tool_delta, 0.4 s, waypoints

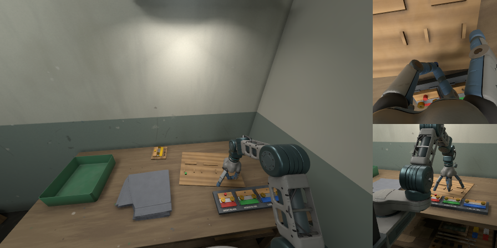R 276 712 512, 0 100 0, 58 0 -81, 0, tips 0 -7 157, 101 0 154, 0 7 157, -99 0 155. Base. Camera 770, 0 52 85, 100 0 0

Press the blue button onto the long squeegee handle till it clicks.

R535553469500500465500t500520487i497500501m500469476r501500500 B500500500
